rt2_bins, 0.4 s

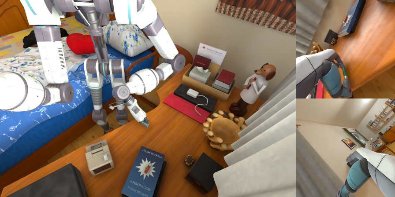R 763 -148 583, 75 66 -2, 63 -71 31, 119, tips 21 -14 152, 30 130 154, 6 130 155. L 294 279 7, -25 35 -91, -78 -62 -2, 24, tips 24 -28 133, 25 -90 135, 9 -54 82. Camera 850 250 833, -67 6 -74, 3 100 5

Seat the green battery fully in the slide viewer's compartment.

0 128 128 128 128 128 128 0 128 128 128 128 128 128 128 128 128 144 108 161 135 117 82 235 128 128 128 128 128 128 128 127 126
